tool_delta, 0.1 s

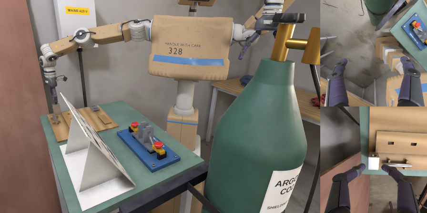R -620 457 1124, 0 100 0, 58 0 -82, 38, tips 0 -28 146, 0 27 147. L 390 105 770, 0 100 0, -98 0 18, 126, tips 0 75 146, 0 -74 147. Base. Camera 560, 2 39 92, 100 -4 0

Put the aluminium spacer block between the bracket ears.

R500500505500500500499t500500500i500500500 L500500500 B500500500
